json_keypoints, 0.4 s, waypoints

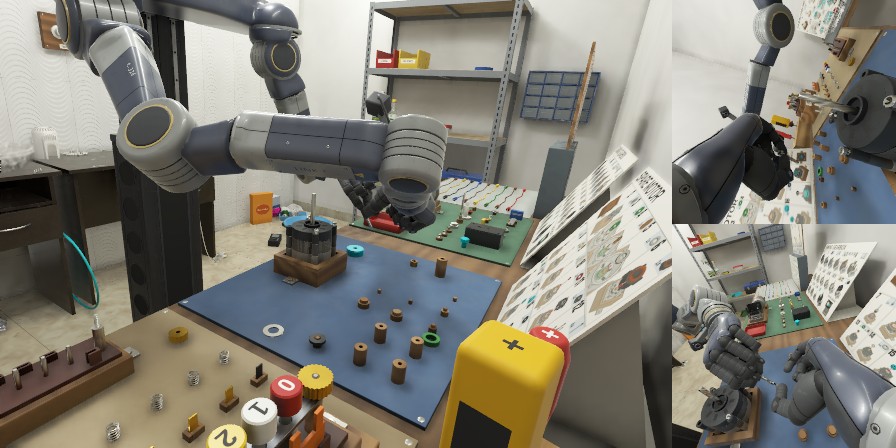R 511 -20 150, -69 29 -67, 39 92 0, 9, tips 18 30 106, 17 64 108, 6 43 74, -10 40 66, -21 39 59. L 477 -5 145, 65 -36 -67, 2 89 -46, 0, tips 17 -37 106, 19 -52 108, 7 -44 69, -10 -42 61, -21 -40 55. Base. Camera 764 -585 332, -49 82 -32, 85 53 6
{"right": {"points": [593.4, -55.0, 230.0, 505.4, -33.8, 149.8, 516.7, -7.0, 149.8], "thumb": [17.6, 29.6, 106.0], "index": [17.5, 64.4, 108.2], "middle": [6.5, 43.0, 73.7], "ring": [-10.1, 40.1, 66.2], "little": [-21.1, 39.1, 59.3]}, "left": {"points": [399.8, 37.7, 226.3, 477.5, 3.4, 140.8, 477.1, -14.3, 150.0], "thumb": [17.3, -36.9, 106.0], "index": [18.9, -52.5, 108.2], "middle": [6.7, -43.7, 68.7], "ring": [-10.0, -41.5, 60.7], "little": [-21.4, -40.3, 55.0]}, "base": [0.0, 0.0, 0.000]}

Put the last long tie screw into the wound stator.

{"right": {"points": [587.7, -63.7, 238.1, 503.2, -44.2, 153.8, 514.8, -17.3, 153.5], "thumb": [17.6, 29.6, 105.9], "index": [17.1, 64.3, 108.2], "middle": [6.4, 43.1, 73.9], "ring": [-10.2, 40.2, 66.2], "little": [-21.2, 39.7, 58.6]}, "left": {"points": [386.8, 25.0, 259.3, 453.2, -3.2, 162.9, 454.4, -21.4, 171.1], "thumb": [17.5, -38.6, 105.4], "index": [18.7, -50.5, 107.2], "middle": [6.6, -43.8, 68.6], "ring": [-10.2, -41.6, 60.6], "little": [-21.1, -40.3, 54.9]}, "base": [0.1, 0.1, 0.000]}
